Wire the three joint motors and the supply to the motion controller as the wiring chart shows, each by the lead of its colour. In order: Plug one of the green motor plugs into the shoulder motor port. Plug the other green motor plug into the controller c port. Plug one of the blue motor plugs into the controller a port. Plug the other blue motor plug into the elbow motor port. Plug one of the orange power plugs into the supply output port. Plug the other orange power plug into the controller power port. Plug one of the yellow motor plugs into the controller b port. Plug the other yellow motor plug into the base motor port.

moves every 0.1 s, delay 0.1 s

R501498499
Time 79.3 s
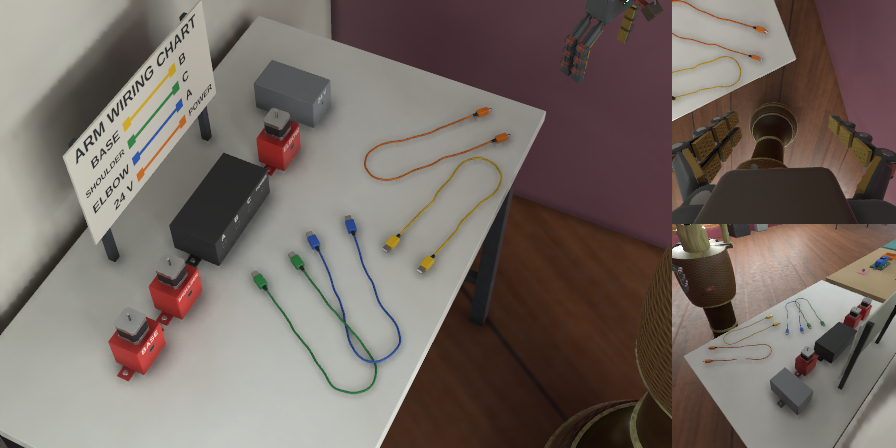C552 R617812583500600499576500565132e647667517

B502503500
B508509500
R499499499 B516518500
B523527500
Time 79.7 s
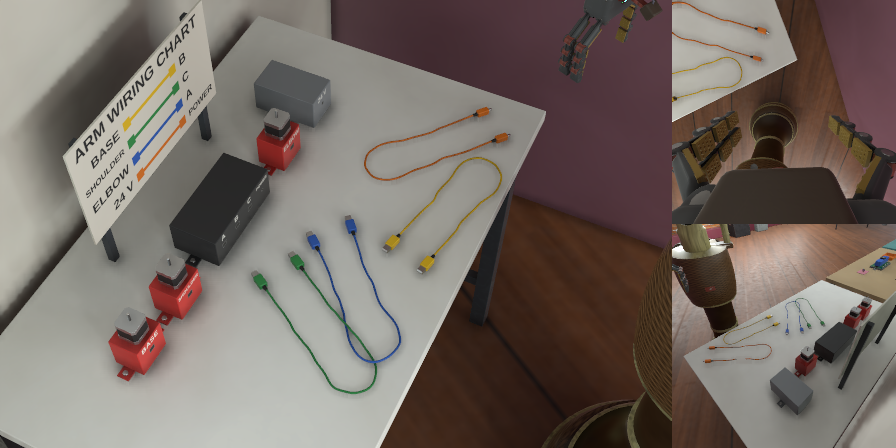C552 R613811583500600499576501565132e643667517

B530534500
B534540500
B537543501
B538544501
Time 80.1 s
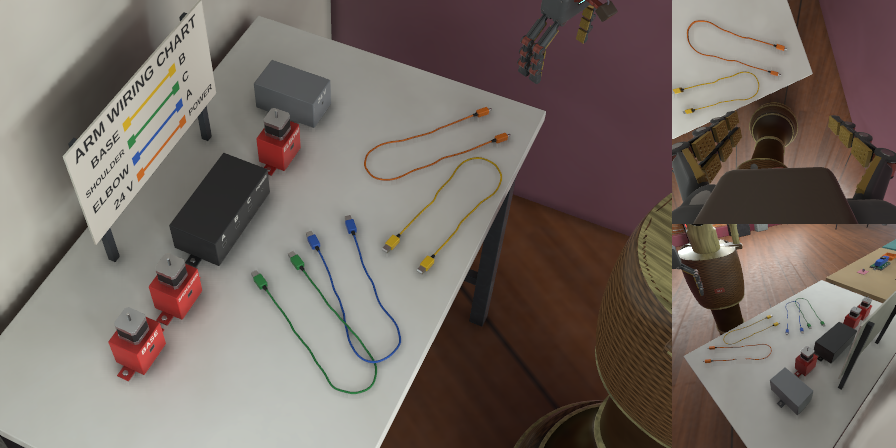C552 R592812583500600499576500565132e623667517

B537542500
B533538500
B527532500
B520524501
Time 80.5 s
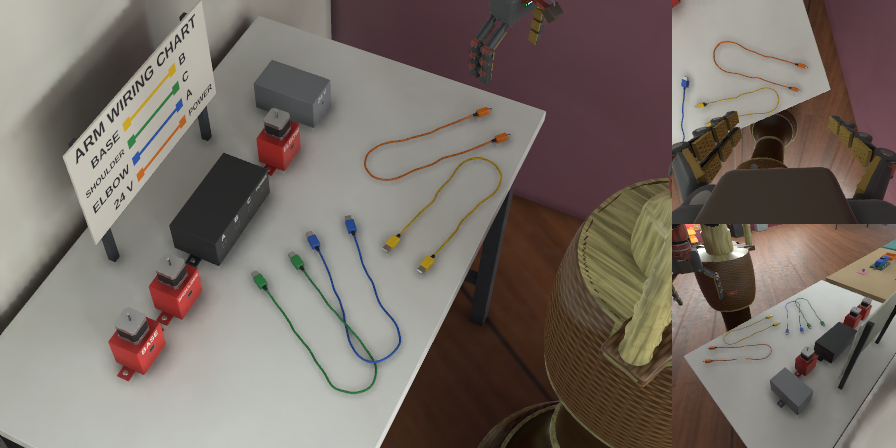C552 R571812583500600499576500565132e603666517

B513514500
hold
hold
hold
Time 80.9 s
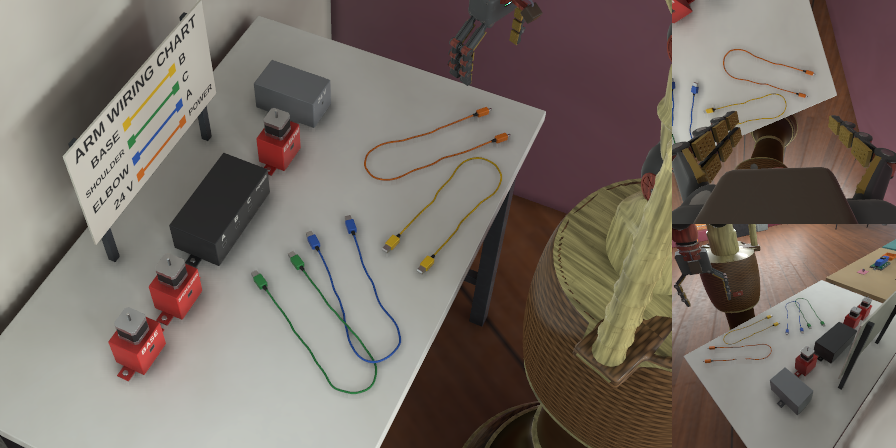C552 R567812583500600499576500565132e598666517

hold
hold
hold
hold
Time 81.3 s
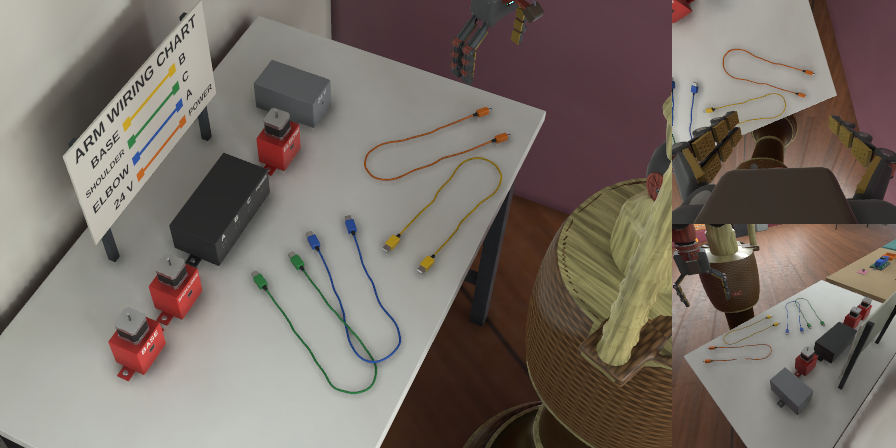C552 R567812583500600499576500565132e598667517

hold
hold
R492502491500501500460
R480506483500501500460
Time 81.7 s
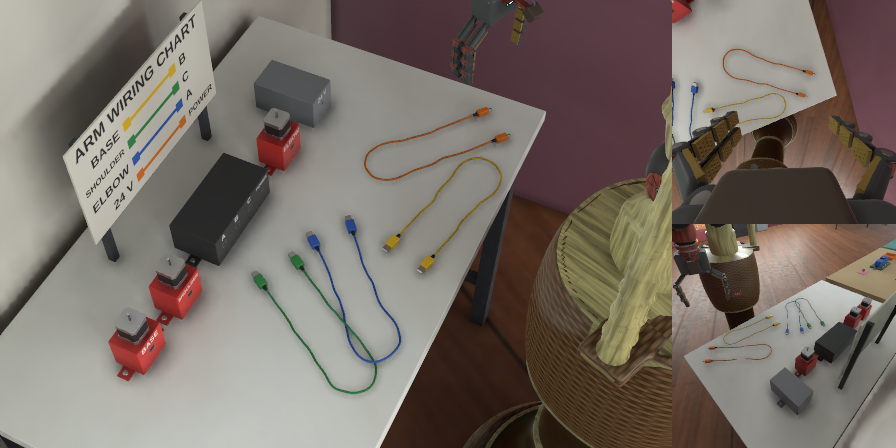C552 R566812582500600499576500564132e597667517

R466511472500502500460
R458514465
R453517460500502501460
R451517458500502501460
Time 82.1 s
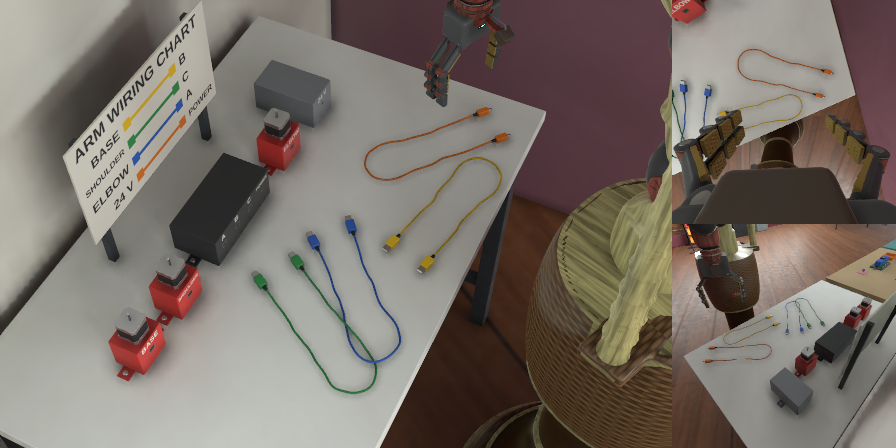C552 R550818570501600500578500562117e589668514

R451517458500503501460
R451517458500503501460
R451518458500503502460
R451518458499502502460
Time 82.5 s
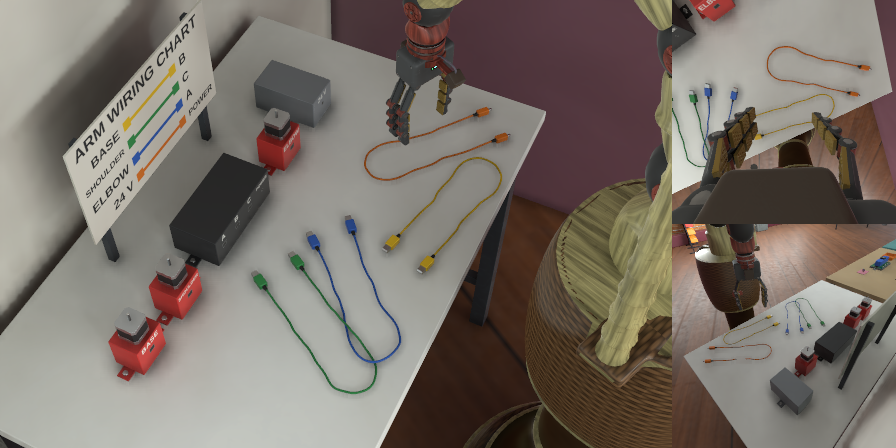C552 R530826554501600501581499559080e576673510

R451518458499502502460
R450517459499503501464
R451517459499503501500
R451517459499503502500
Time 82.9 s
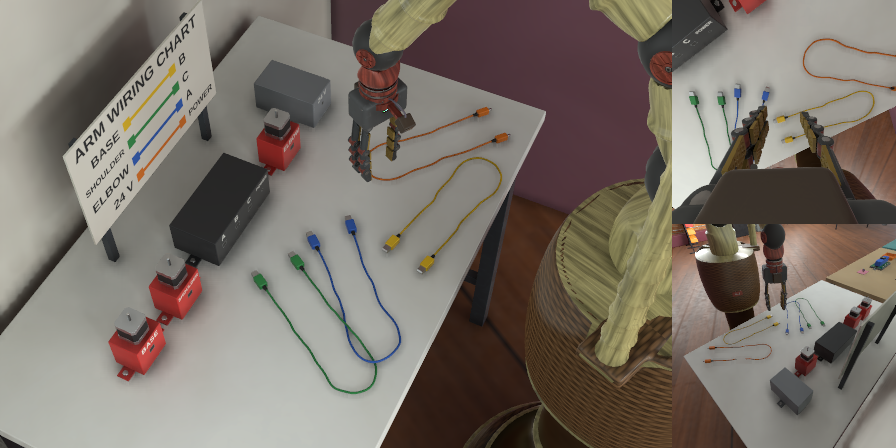C552 R509833538502600500583499556044e562679505

R451517459500503502500
R451517459
R453518461499502501500
R458520465499502502500
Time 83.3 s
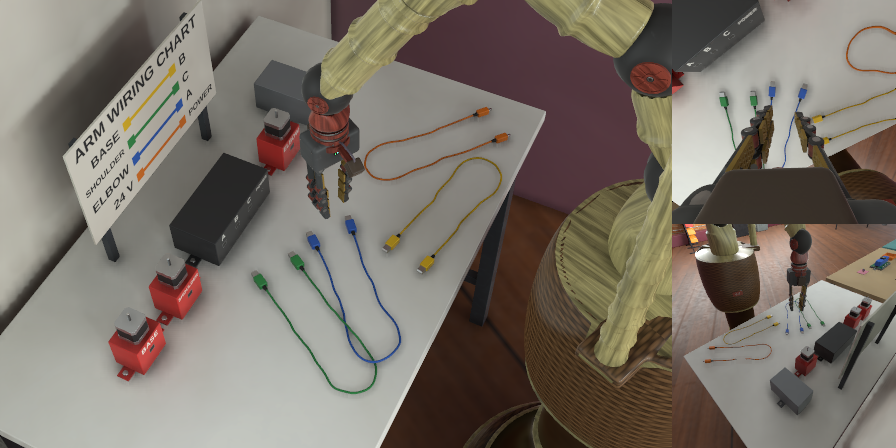C552 R489841522501600500585499553035e548688498

R468523473499502502500
R479526481
R489525491500501501500
R496520497
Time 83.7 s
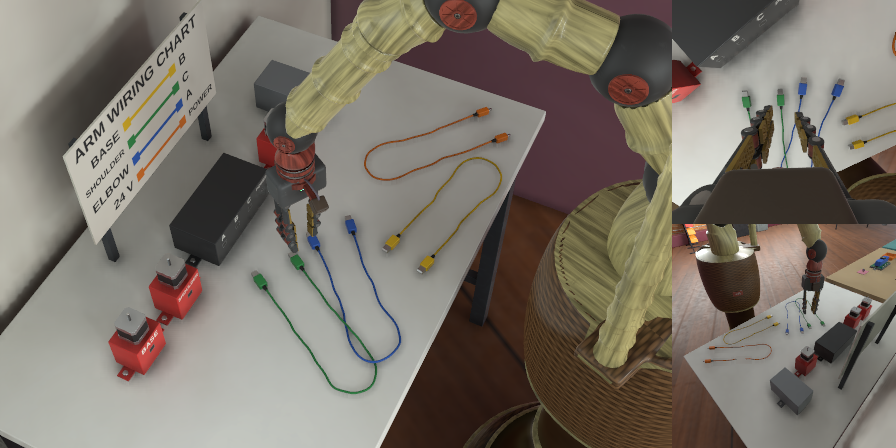C552 R479852514501600500586499551035e539697494

R500511500
hold
hold
hold
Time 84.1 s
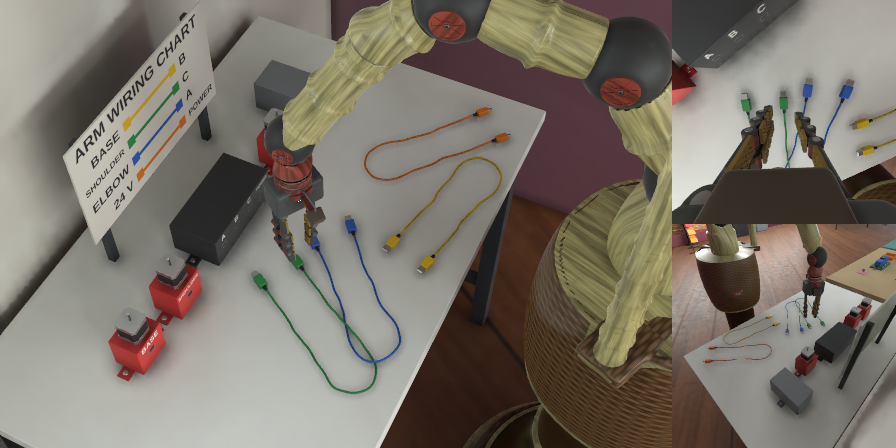C552 R479855514500600500586500551035e537699495

hold
R501498500
R502497500
hold
R502497500
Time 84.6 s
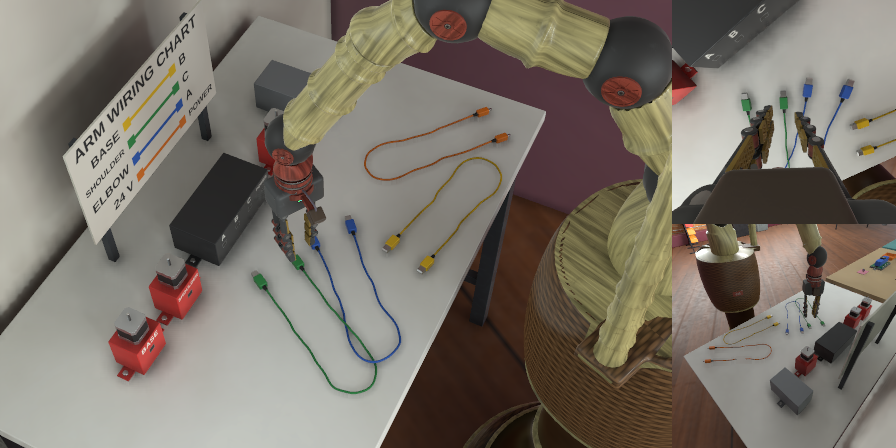C552 R479855514500600500586500551035e538699495

hold
hold
R502510500499500500495
R502523499
R503533499
